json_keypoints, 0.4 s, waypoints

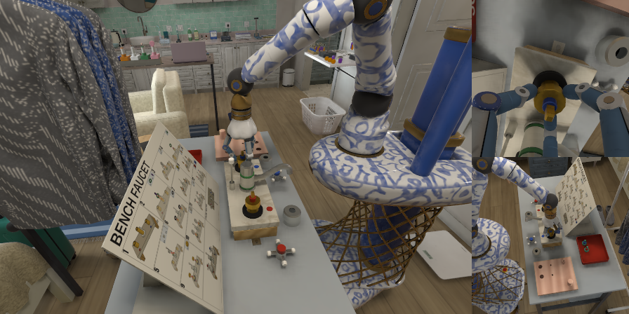R 469 86 101, 0 0 -100, -100 10 0, 38, tips 0 -28 147, 23 14 146, -23 13 146. Base. Camera 446 729 536, 6 -83 -56, -100 -4 -4
{"arm": {"points": [469.0, 85.6, 220.7, 497.5, 83.3, 100.6, 440.2, 88.9, 100.7], "thumb": [0.0, -27.6, 146.6], "index": [22.8, 13.6, 146.1], "middle": [-22.6, 13.0, 146.2]}, "base": [0.0, 0.0, 0.000]}

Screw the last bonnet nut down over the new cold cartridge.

{"arm": {"points": [469.8, 86.5, 220.8, 501.7, 99.4, 100.7, 437.0, 74.0, 100.9], "thumb": [0.0, -33.2, 146.6], "index": [29.6, 17.6, 146.2], "middle": [-27.0, 16.3, 146.2]}, "base": [0.2, -0.1, 0.000]}
